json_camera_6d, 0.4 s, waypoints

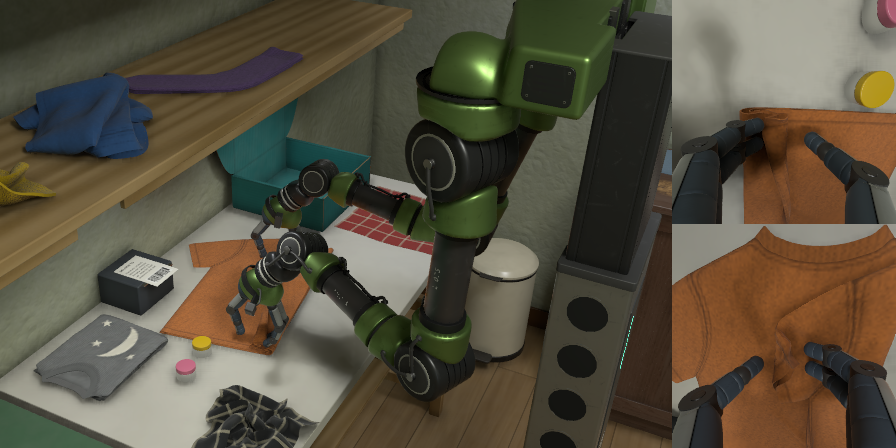R -139 72 1903, -15 84 52, 97 22 -7, 44, tips 0 -31 145, 12 30 147, -12 30 147. L -163 219 1648, -15 84 52, -95 -27 17, 44, tips 0 31 146, 12 -30 147, -12 -30 147. Base. Camera 1040, 3 -87 -49
{"right": {"position": [-0.139, 0.072, 1.903], "rotation": [0.171, -0.495, 0.852, 0.974, 0.218, -0.069], "gripper": 0.044, "thumb": [0.000, -0.031, 0.145], "index": [0.012, 0.030, 0.147], "middle": [-0.012, 0.030, 0.147]}, "left": {"position": [-0.163, 0.219, 1.648], "rotation": [-0.284, 0.464, -0.839, -0.947, -0.274, 0.168], "gripper": 0.044, "thumb": [0.000, 0.031, 0.146], "index": [0.012, -0.030, 0.147], "middle": [-0.012, -0.030, 0.147]}, "base": [0.000, 0.000, 0.000]}

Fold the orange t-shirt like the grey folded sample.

{"right": {"position": [-0.209, 0.057, 1.920], "rotation": [0.171, -0.497, 0.851, 0.972, 0.228, -0.063], "gripper": 0.043, "thumb": [0.000, -0.031, 0.145], "index": [0.012, 0.030, 0.147], "middle": [-0.012, 0.030, 0.147]}, "left": {"position": [-0.214, 0.208, 1.659], "rotation": [-0.284, 0.463, -0.839, -0.944, -0.286, 0.162], "gripper": 0.044, "thumb": [0.000, 0.031, 0.146], "index": [0.012, -0.030, 0.147], "middle": [-0.012, -0.030, 0.147]}, "base": [0.000, 0.000, 0.000]}
